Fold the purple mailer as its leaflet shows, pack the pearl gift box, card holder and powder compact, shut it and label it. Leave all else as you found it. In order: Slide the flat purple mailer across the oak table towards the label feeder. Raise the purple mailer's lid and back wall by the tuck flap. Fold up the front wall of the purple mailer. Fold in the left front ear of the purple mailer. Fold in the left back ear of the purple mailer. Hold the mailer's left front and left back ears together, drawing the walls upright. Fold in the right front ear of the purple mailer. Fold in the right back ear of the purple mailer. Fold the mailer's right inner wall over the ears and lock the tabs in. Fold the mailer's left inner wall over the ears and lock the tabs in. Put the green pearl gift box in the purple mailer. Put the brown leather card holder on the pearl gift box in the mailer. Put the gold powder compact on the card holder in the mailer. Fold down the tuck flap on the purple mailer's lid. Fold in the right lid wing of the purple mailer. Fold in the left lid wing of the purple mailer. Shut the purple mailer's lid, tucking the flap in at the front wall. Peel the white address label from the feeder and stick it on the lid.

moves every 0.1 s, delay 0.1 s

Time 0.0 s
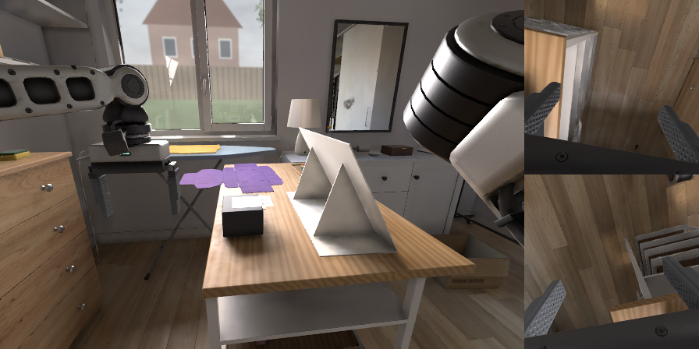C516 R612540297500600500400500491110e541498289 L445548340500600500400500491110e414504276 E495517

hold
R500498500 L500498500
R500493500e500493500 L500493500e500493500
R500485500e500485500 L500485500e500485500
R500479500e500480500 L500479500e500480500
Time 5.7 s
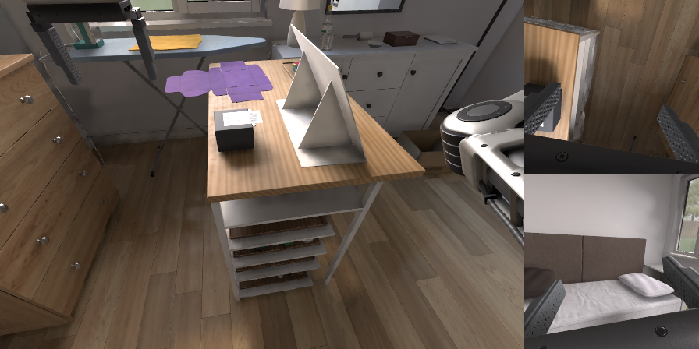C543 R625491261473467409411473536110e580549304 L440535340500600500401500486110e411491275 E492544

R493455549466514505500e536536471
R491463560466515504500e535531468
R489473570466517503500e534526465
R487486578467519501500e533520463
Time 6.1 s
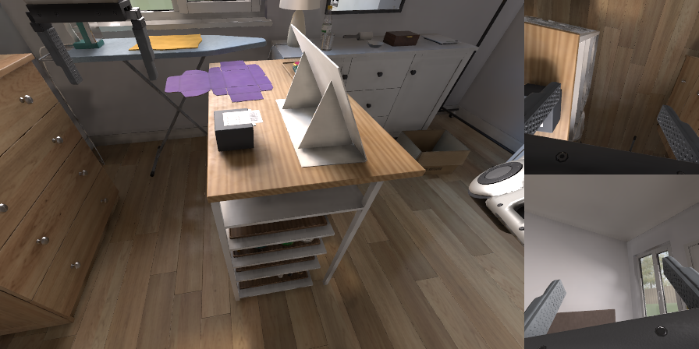C543 R621473283460427444423494563110e595562290 L440535340500600500401500486110e411491275 E492544

R485501583468521499500e532515462
R485517585469523495500e530510462
R487532584470524492500e528504464
R490545579472524490500e525499466
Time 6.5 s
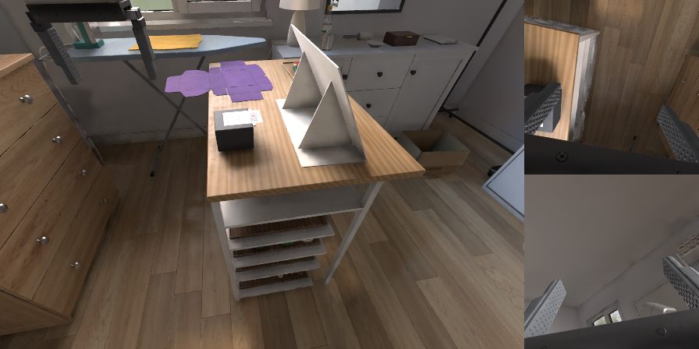C543 R615476319447415498448531580110e608566275 L440535340500600500401500486110e412491275 E492544

R493555572474524487500e523495468
R497563562476523484500e521492471
R501569552478521482500e519490474
R505571542480518482500e516488477
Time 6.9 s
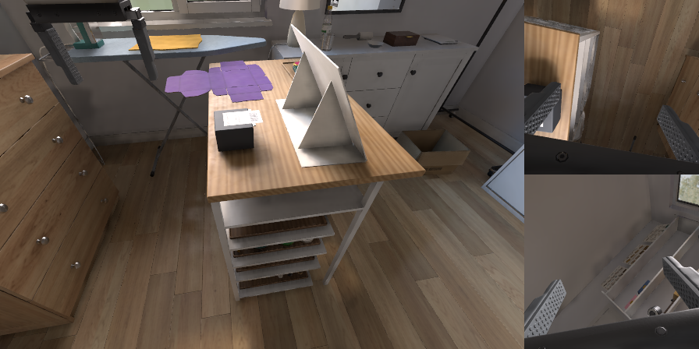C543 R612501349439436547487567573110e616563262 L440535340500600500401500486110e411491275 E492544

R508570533482516482500e514487481
R510566524484514481500e512486484
R511560517486512482500e510487487
R512553510488509484500e508488489
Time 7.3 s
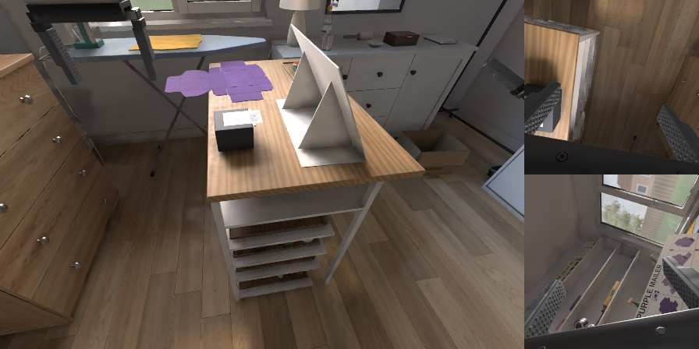C543 R615528361439465571519581555110e620559256 L440535340500600500401500486110e411491275 E492544

R512546506489507486500e507489492
R510537503491505488500e505491494
R508528501494504490500e504493495
R506520500496503493500e503495496
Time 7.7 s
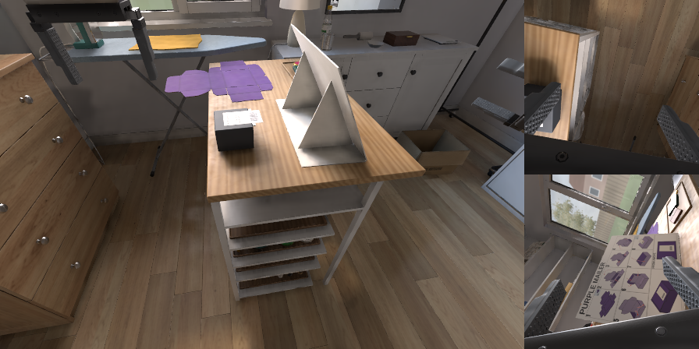C543 R620548364443490582542582539110e623555253 L440535340500600500401500486110e411491275 E492544

R503510500
R501503500499500499500
hold
hold
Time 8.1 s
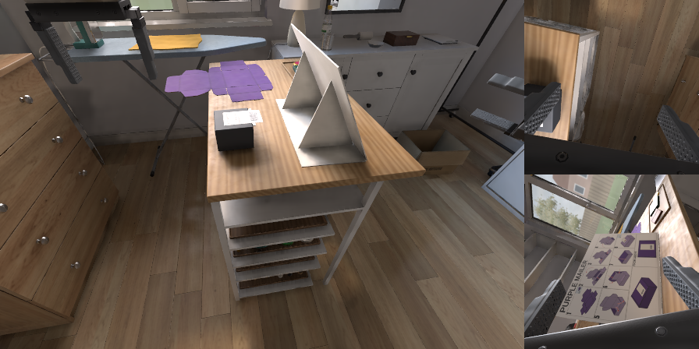C543 R622553364445497583548580535110e624553252 L440535340500600500401500486110e412491275 E492544

hold
R499500500
R496499501500499499500
R490497501500497499500
R482495501501495499500
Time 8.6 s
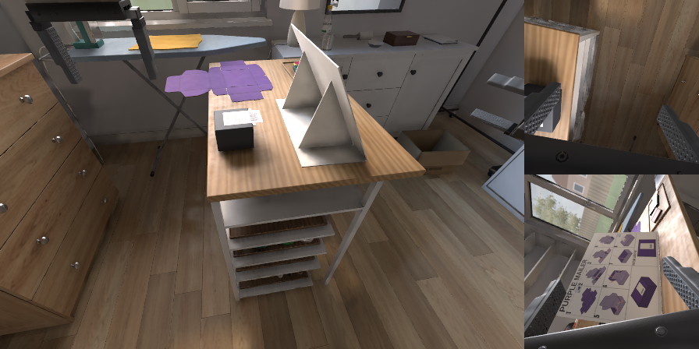C543 R621553364444498583549580535110e624553252 L440535340500600500401500486110e412491275 E492544

R475494501501493498500
R469492501502490497500
R464489499502488496500
R458488498502487495500
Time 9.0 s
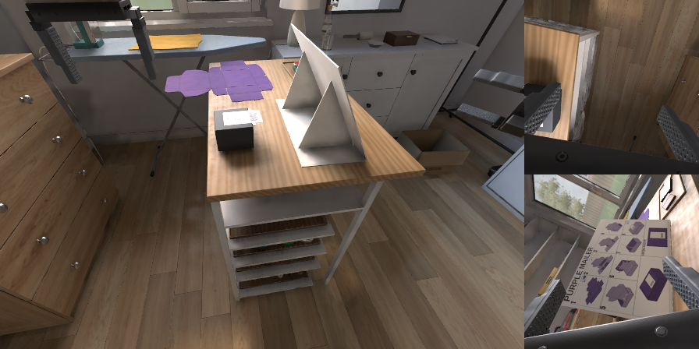C543 R609550365434498575546577543110e623552255 L440535340500600500401500486110e412491275 E492544

R453487495503486494500
R449487492504484493500
R446486489504483492500
R445485486504482491500
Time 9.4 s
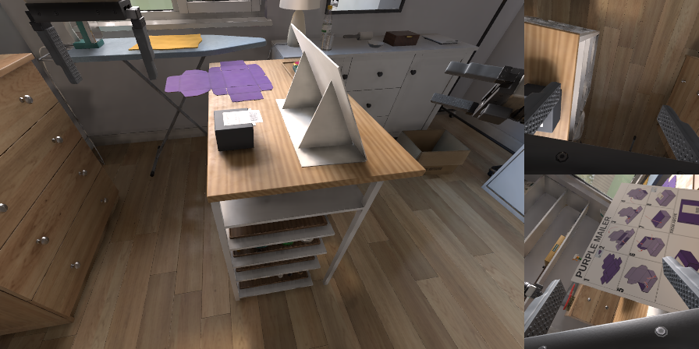C543 R591545363421502561543572555110e623552258 L440535340500600500401500486110e412491275 E492544

R445486481504481489500
R446488478505481487500e496492515
R448489474506481486500e496490516
R451491471506481484500e496488515
